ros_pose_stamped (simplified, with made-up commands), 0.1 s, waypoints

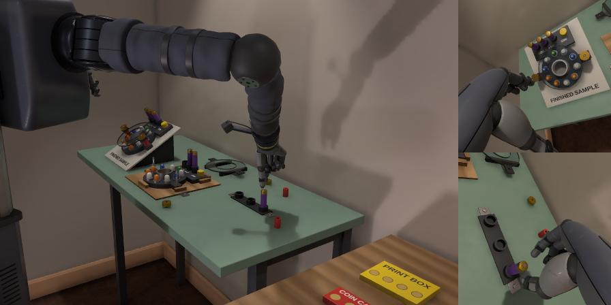R 460 -413 99, 0 0 -100, 97 26 0, 16, tips 15 25 124, 15 69 125, 6 44 74, -10 40 66, -21 39 59. L 461 315 274, 1 0 -100, -99 17 -1, 96, tips 15 12 123, 21 -106 124, 4 -106 125, -13 -107 122, -28 -104 102. Base. Camera -576 -920 526, 82 49 -29, 52 -86 1
right_pose: {position: {x: 0.4599, y: -0.4128, z: 0.0992}, orientation: {x: -0.610, y: -0.793, z: -0.001, w: 0.002}}
right_gripper: {position: 0.0163}
right_thumb: {thumb_x: 0.0148, thumb_y: 0.0249, thumb_z: 0.1244}
right_index: {index_x: 0.0150, index_y: 0.0688, index_z: 0.1254}
right_middle: {middle_x: 0.0065, middle_y: 0.0435, middle_z: 0.0743}
right_ring: {ring_x: -0.0098, ring_y: 0.0402, ring_z: 0.0659}
right_little: {little_x: -0.0210, little_y: 0.0391, little_z: 0.0592}
left_pose: {position: {x: 0.4605, y: 0.3147, z: 0.2737}, orientation: {x: -0.644, y: 0.765, z: -0.002, w: 0.002}}
left_gripper: {position: 0.0960}
left_thumb: {thumb_x: 0.0151, thumb_y: 0.0120, thumb_z: 0.1231}
left_index: {index_x: 0.0211, index_y: -0.1057, index_z: 0.1242}
left_middle: {middle_x: 0.0040, middle_y: -0.1062, middle_z: 0.1253}
left_ring: {ring_x: -0.0125, ring_y: -0.1069, ring_z: 0.1215}
left_little: {little_x: -0.0281, little_y: -0.1044, little_z: 0.1022}
base: {forward: 0.0000, left: 0.0000, turn_left: 0.000}

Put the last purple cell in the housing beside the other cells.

right_pose: {position: {x: 0.4555, y: -0.4249, z: 0.0912}, orientation: {x: -0.610, y: -0.792, z: 0.000, w: 0.003}}
right_gripper: {position: 0.0160}
right_thumb: {thumb_x: 0.0149, thumb_y: 0.0248, thumb_z: 0.1244}
right_index: {index_x: 0.0146, index_y: 0.0676, index_z: 0.1253}
right_middle: {middle_x: 0.0063, middle_y: 0.0432, middle_z: 0.0741}
right_ring: {ring_x: -0.0099, ring_y: 0.0402, ring_z: 0.0659}
right_little: {little_x: -0.0207, little_y: 0.0391, little_z: 0.0593}
left_pose: {position: {x: 0.4606, y: 0.3142, z: 0.2743}, orientation: {x: -0.644, y: 0.765, z: -0.002, w: 0.002}}
